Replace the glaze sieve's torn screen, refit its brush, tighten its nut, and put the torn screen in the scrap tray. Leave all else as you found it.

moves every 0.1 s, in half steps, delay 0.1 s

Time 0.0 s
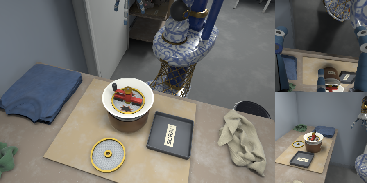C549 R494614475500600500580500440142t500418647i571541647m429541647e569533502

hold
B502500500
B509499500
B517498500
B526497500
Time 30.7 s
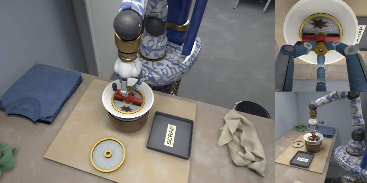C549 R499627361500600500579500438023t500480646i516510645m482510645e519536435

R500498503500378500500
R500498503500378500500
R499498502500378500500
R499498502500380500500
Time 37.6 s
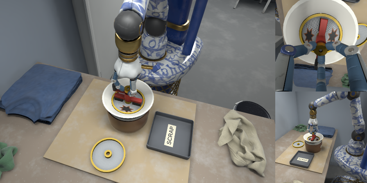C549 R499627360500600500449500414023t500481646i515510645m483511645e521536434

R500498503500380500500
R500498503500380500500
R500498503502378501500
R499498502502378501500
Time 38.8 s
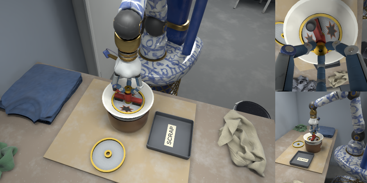C549 R499627361500600500585500553023t500480646i516510645m483510645e517536436

R500492500500386500500
R500492500500428500500
hold
Rt500513494i487490493m512490493
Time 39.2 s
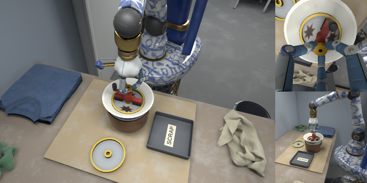C549 R499626361500600500535500594023t500480646i516509645m483511645e516536436

Rt500510495i491491495m509491495
R500496500
R500480500
R497460500t500512495i490492495m509493495
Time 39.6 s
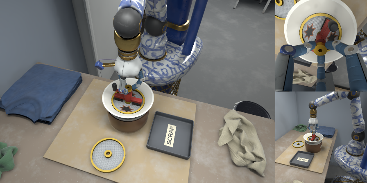C549 R499625361500600500535500594023t500479646i517508646m483510645e516536436

R487444500500504500500
R474440499500512500500
R453464497500522500500t500513494i488491493m511491494
R434496494500530500500t500515493i486490492m513490492
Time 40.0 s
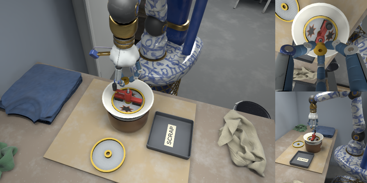C549 R495614361500600500540500592023t500479646i516508646m483510645e517536438

R414530490500538500500t500516492i484489490m515489491
R403554491500544500500
R397566492500546500500i485489491
R397570492499544502500
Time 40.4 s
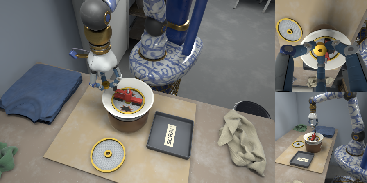C549 R479620359501600500561500579023t500480646i516508645m483510645e509539432

R406578491499542502500
R416588492499538502500
R427602494500532503500
R441610495500526503500
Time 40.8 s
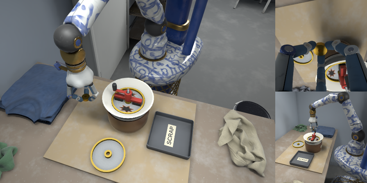C549 R457639357501600500584499554023t500480646i516508645m483510645e497547423

R461612496499518502500
R476608498499512502500
R487592500499506502500
R496568499499502502500t501517492m514488491
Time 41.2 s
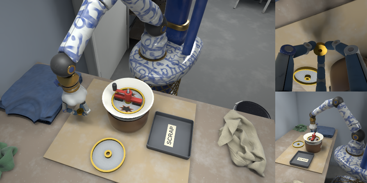C549 R449662356501600501590499543023t500480646i516508645m483510645e488557415

R500546500
R500530500
R500514500t501514494i488490494m511490494
Rt501511495i491492495m508492496
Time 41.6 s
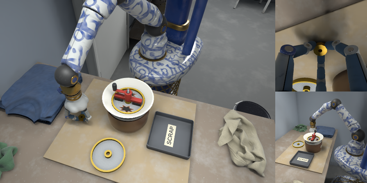C549 R449671356500600500590500543023t500480646i516509645m483510645e485561412

Rt501514494i489491494m510491495
Rt501515493i487489493m512489493
Rt501512494i490491494m510491494
Rt500504498i496497498m504497498
R500500500t500499500i501500500m499500500
Rt500499500i501501500m499501500
Rt500498500i502501500m498501500
R500498500t500498500i502501500m498501500
R500494500t500494500i507504500m495503500
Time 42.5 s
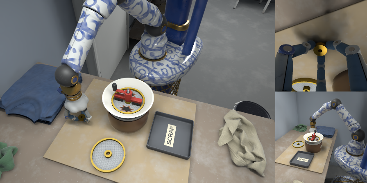C549 R449671356500600500590500543028t500477646i518510646m481511646e485561412

R500476500t500489501i511507501m490506501
R503456500t500487501i513508501m488507501
R506426500
R510404501
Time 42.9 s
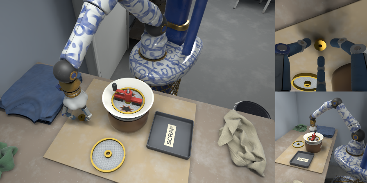C549 R449666356500600500590500543047t500467647i527515646m473515646e486559414

R523390504500496500500i503502500
R540390505501492498500
R559396505501490498500
R573406506501488498500
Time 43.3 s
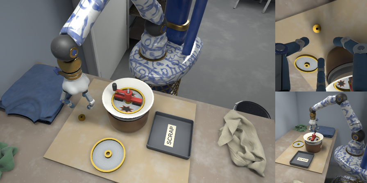C549 R456642357500600500589500546059t500463647i533519647m468518646e493550421

R587416508501484498500
R597426509501482498500
R600432508501482498500
R602436510501482498500
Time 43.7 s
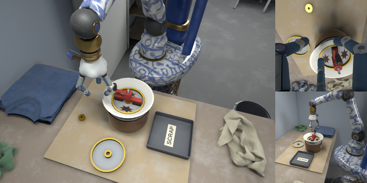C549 R474624359499600500583501556059t500463647i533519647m468518646e505541429

R597442509501482498500
R589454506501484498500
R571484505501486498500
R551514504501490498500
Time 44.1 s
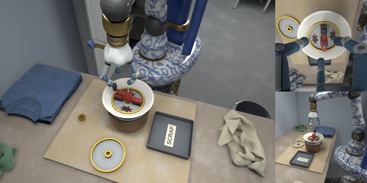C549 R493613360499600500575501566059t500463647i533519647m468518646e516536437

R527534502
R513538500
R504526501
hold
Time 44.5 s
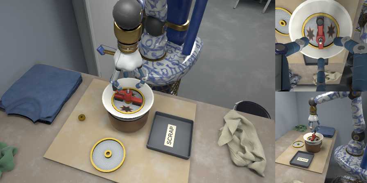C549 R499619361500600500573500568059t500463647i533519647m468518646e517536437

hold
hold
R500520497500498500500t500507500i495497500m505497500
R500540497t500512500i490494500m509495500
R498552499t500513500i490494500m510494500
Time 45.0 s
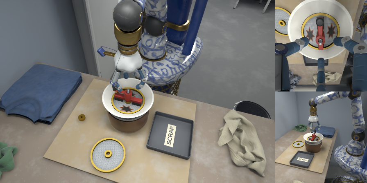C549 R499622361500600500573500568058t500464647i532519647m468518646e517536437

R500550500t500513500i489494500m510494500
R500538500t500506500i490494500m510494500
R500524500t500506500i495497500m504498500
Ri495497500m505498500
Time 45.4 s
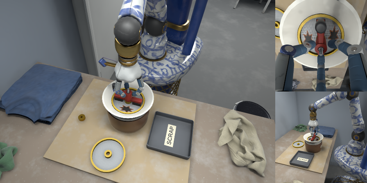C549 R499632361500600501573500569029t500479647i520512647m480511647e515537434

Rt500507497i495497497m506497497
R500500500t500510495i489493494m512493494
Rt500511495i488493493m512492493
hold
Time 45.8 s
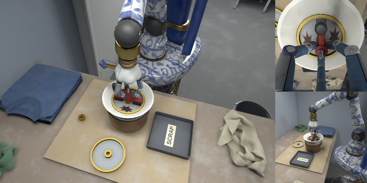C549 R499633361500600500573500569023t500482647i517510646m483510646e515537433

Rt500512494i485492492m514491492
Rt500513494i484491491m515491492
Rt500514493i483490490m516491491
R500496500t500515493i482489490m518490490
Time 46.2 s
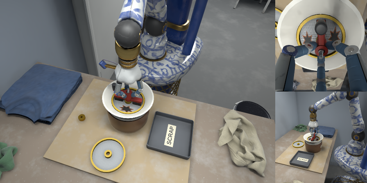C549 R499633361500600500573500569021t500482646i516510646m483509646e514537433

R500478500
R499454502i481489489m519489489
R500436503t500515492
R500424503t500517492i479488488m520488488
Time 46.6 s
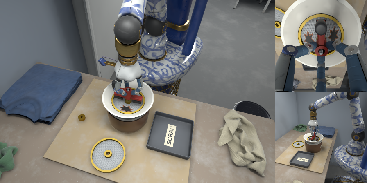C549 R499629361500600500573500569021t500483646i516510646m484510646e515537435

R496422505t500518491i478487486m522488487
R488426511500502500500
R469454524500506500500
R451482540500510500500
